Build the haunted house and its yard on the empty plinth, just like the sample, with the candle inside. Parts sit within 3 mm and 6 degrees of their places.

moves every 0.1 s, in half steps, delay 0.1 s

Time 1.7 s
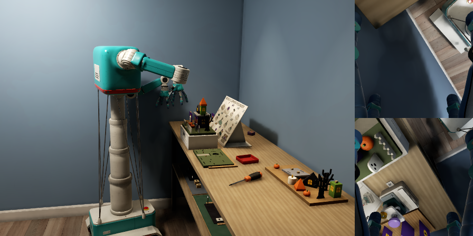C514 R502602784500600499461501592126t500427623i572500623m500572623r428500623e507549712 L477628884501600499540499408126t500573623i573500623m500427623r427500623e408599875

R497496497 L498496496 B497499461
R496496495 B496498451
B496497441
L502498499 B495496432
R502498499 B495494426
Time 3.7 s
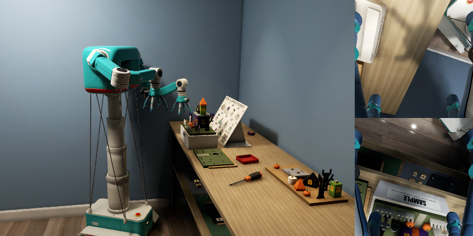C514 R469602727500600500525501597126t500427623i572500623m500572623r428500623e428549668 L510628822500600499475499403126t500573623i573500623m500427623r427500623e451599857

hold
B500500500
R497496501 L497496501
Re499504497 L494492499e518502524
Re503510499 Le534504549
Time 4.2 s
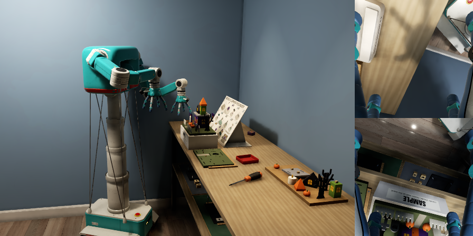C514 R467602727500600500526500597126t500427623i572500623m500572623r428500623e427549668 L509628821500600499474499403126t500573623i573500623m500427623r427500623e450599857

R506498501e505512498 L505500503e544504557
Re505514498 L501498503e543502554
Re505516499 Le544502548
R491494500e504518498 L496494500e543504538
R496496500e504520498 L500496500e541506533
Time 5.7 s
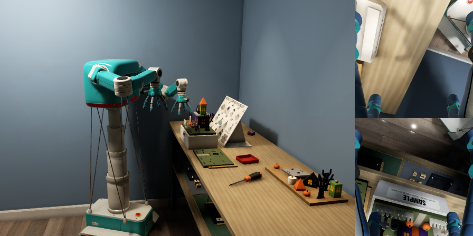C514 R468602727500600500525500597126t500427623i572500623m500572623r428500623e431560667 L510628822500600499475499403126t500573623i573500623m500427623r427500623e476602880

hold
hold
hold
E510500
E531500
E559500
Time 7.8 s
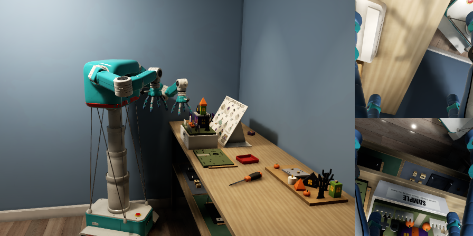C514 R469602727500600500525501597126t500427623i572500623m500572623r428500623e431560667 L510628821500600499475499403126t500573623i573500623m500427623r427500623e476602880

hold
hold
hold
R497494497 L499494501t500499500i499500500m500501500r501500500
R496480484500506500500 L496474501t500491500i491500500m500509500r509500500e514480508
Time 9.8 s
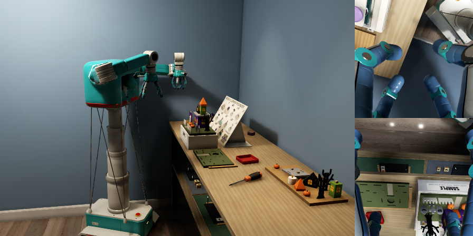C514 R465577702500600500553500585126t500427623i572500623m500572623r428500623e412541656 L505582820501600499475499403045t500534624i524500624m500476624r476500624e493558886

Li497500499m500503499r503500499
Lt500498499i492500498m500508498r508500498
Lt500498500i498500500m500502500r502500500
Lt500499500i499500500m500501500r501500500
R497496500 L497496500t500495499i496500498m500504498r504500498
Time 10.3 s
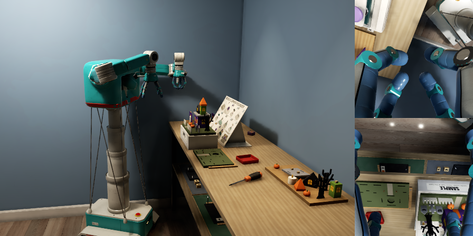C514 R465577702500600500553500585126t500427623i572500623m500572623r428500623e412541656 L505582820501600499475499403029t500524623i518500622m500482622r482500622e493558886

L496494501t500496501i501500501m500499501r499500501
R497496500 Lt500498500i496500499m500504499r504500499
Lt500499501i503500502m500497502r497500502
Li502500501m500498501r498500501
hold
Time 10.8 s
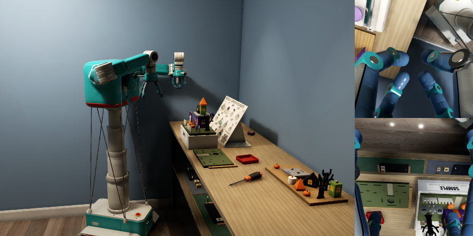C514 R465577702500600500553500585126t500427623i572500623m500572623r428500623e412541656 L504581820500600499475499403024t500520623i517500623m500483623r483500623e493558886

B503500502
B513500506
B526500514
L508502497 B538501524
B548502532
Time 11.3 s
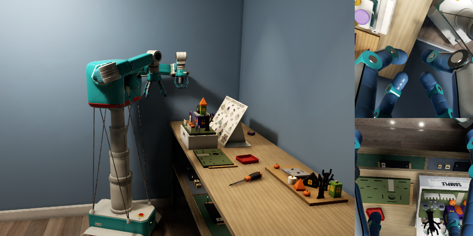C514 R473576701501600500552500586126t500427623i572500623m500572623r428500623e419541655 L511581820501600499476499403026t500520623i519500623m500481623r481500623e498558886

R504498502 L504500502 B556502536
R501498501 B561503534
L500498500 B562504530
B558505526
B552505519
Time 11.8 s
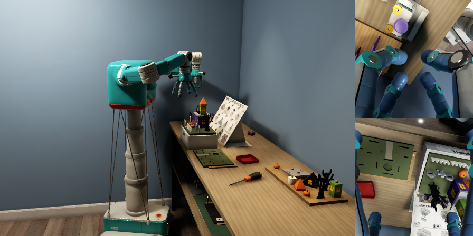C514 R518577706500600500539500592126t500427623i572500623m500572623r428500623e467541652 L538582829501600499490499400026t500520623i519500623m500481623r481500623e515558892

R490494500 B543506508
B531507499
B517508488
B505508477
B499508475
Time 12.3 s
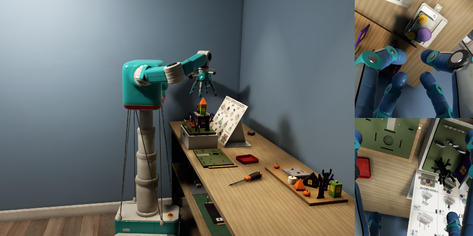C514 R540577709500600500534500594126t500427623i572500623m500572623r428500623e498541653 L554582833500600499496499400026t500520623i519500623m500481623r481500623e526558896

B499506477
L503500501 B499505468
B498505455
R498498497 B498503446
R495498497 L496496498 B499501441
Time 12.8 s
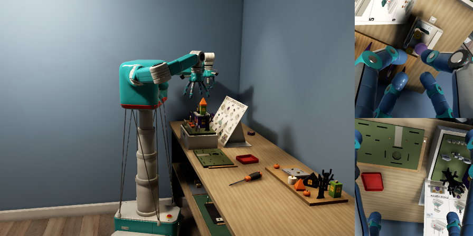C514 R528577699500600500546500589126t500427623i572500623m500572623r428500623e482541649 L558582820500600499483499402026t500520623i519500623m500481623r481500623e539558887

B499499435
L501498499 B500498427
R499498499 B500496423
B501493423
L500498500 B501490425
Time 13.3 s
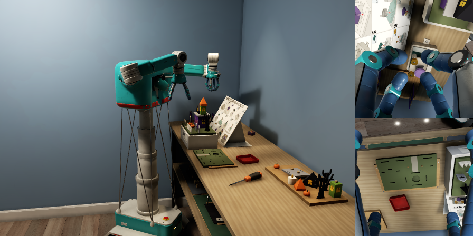C514 R502577684500600500567500574126t500427623i572500623m500572623r428500623e445541648 L562581793500600499458499409026t500520623i519500623m500481623r481500623e561558863

B501488428
B501486433
B501483438
B501481448
B501479458
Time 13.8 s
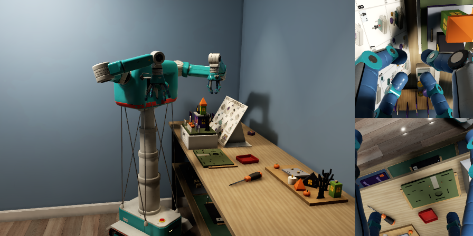C514 R474577675500600500584500554126t500427623i572500623m500572623r428500623e409541656 L561581765500600499436499423026t500520623i519500623m500481623r481500623e579558831

B501477466
L499498502 B500475477
R502498501 L499498502 B500474489
hold
hold
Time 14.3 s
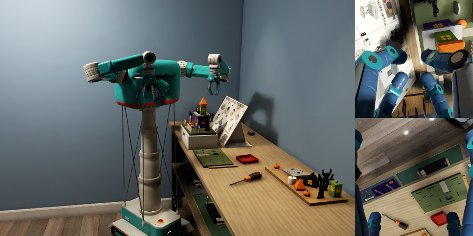C514 R465577673500600500589500546126t500427623i572500623m500572623r428500623e396541661 L560582754500600499429499430026t500520623i519500623m500481623r481500623e584558817

R498496501 L497496503
hold
hold
hold
hold
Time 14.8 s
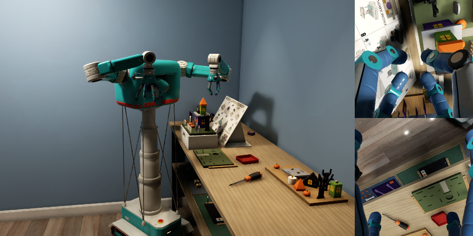C514 R465577673500600500589500546126t500427623i572500623m500572623r428500623e396541661 L560582754500600499429499430026t500520623i519500623m500481623r481500623e584558816

hold
L513498524500506500500e510482535 B500500500
L529502549500512500500e516462570
Re500500500 L545504575500518500500e514444607
R495496505 L553502598500524500500e504432631
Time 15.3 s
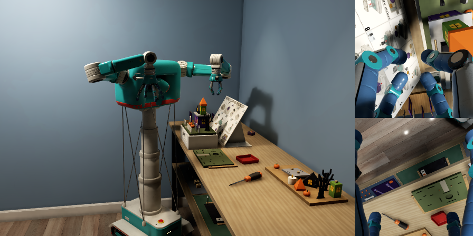C514 R466577673500600500589500546126t500427623i572500623m500572623r428500623e397541661 L565582761500600499425500434026t500520623i519500623m500481623r481500623e586554824

R493496504 L557502609500528500500e491452638
R496498501 L558506612500530502500e478472635
L558508614500530502500
L554506619502528500500
R497496503 L548504621502528500500
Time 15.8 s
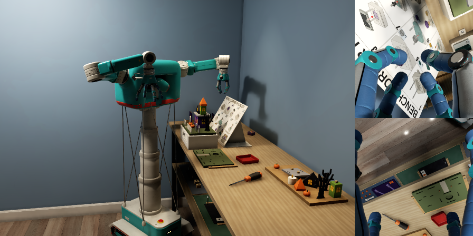C514 R465577673500600500589500546126t500427623i572500623m500572623r428500623e395540661 L581585790499600499410499456026t500520623i519500623m500481623r481500623e582541860

R500496502 L546504623500530500500
L545506625500530500500
R502498500 L543506626500528500500
L537504625500530500500
L533504624500530498500e423440534
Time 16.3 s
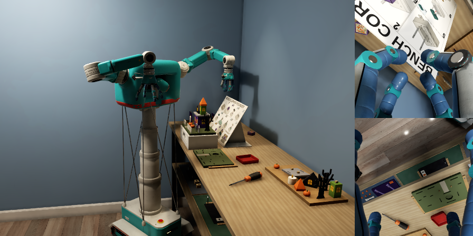C514 R465577673500600500589500546126t500427623i572500623m500572623r428500623e396541661 L593587824499600499402499482026t500520623i519500623m500481623r481500623e562523886

L531504625500530498500e432454524
L530506627500530500500
L524508628502530500500
L520510625502530500500
L515528613502528500500
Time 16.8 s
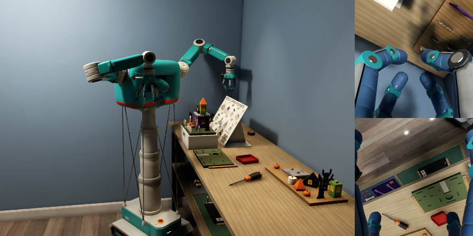C514 R465577673500600500589500546126t500427623i572500623m500572623r428500623e396541661 L601589858500600500400500509026t500520623i519500623m500481623r481500623e544511893

L512550600500524500500
L510570593500522500500
L508582593500522500500
L506588592502522499500
L502588589500520498500
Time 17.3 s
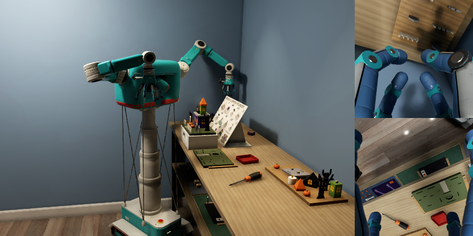C514 R465577673500600500589500546126t500427623i572500623m500572623r428500623e396541661 L605607885500600499405500530026t500520623i519500623m500481623r481500623e544513895

L500588591500520500500
L500586593500520500500
L499582588502520500500
L499576580502520500500
L497556561500514500500
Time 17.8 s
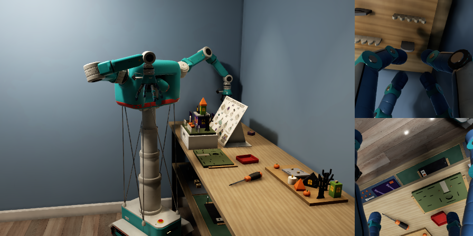C514 R465577673500600500589500546126t500427623i572500623m500572623r428500623e396541661 L605631909499600500412500547026t500520623i519500623m500481623r481500623e555525894

L498534541500510498500
L498520524
hold
hold
hold
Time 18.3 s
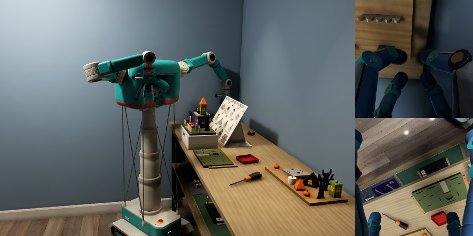C514 R465577673500600500589500546126t500427623i572500623m500572623r428500623e396541661 L605639917500600500415500552026t500520623i519500623m500481623r481500623e562533891

L500498500500502500500
L503498497
L514500477500504500500
L527504457500506500500
L533504451500508500500
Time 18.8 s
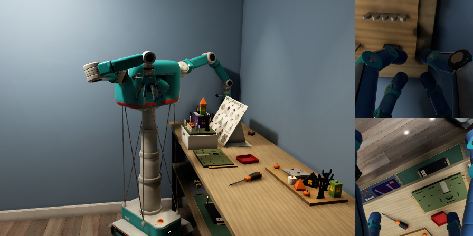C514 R465577673500600500589500546126t500427623i572500623m500572623r428500623e396541661 L607639914500600500416500555026t500520623i519500623m500481623r481500623e562534890

L530502454500506502500
L517500471
L506500493500502500500
hold
hold
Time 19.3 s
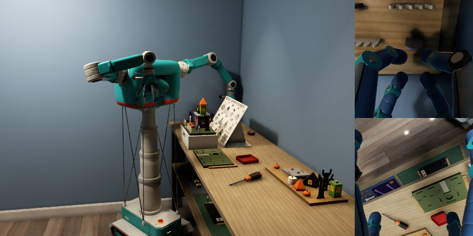C514 R465577673500600500589500546126t500427623i572500623m500572623r428500623e396541661 L613640906500600500419500558026t500520623i519500623m500481623r481500623e565535888

L500522502
L500544502
L500554500e516544492
L500548500
L498538501
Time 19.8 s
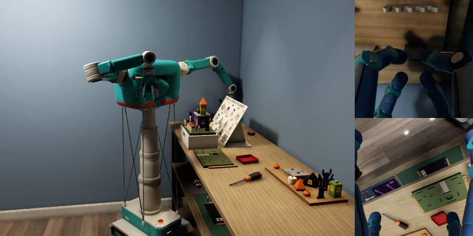C514 R465577673500600500589500546126t500427623i572500623m500572623r428500623e396541661 L613650906499600500418500558026t500520623i519500623m500481623r481500623e568541887

L498526500
hold
L500502500
hold
hold
